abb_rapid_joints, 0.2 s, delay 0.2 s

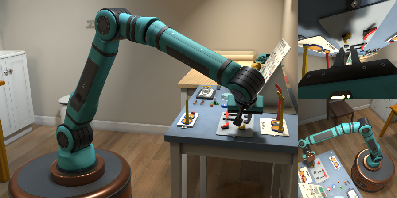R joints -4 25 87 41 88 -121, 814 202 45, -30 64 -71, -90 -43 0, 20. Camera 1307 -836 432, -65 71 -27, 74 67 -3
MoveAbsJ [-4.2,25.5,87.1,41.1,87.8,-120.7], vmax, fine, tool0;
g_MoveTo 19.9;

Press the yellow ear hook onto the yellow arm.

MoveAbsJ [-4.1,25.8,88.3,41.5,86.1,-120.9], vmax, fine, tool0;
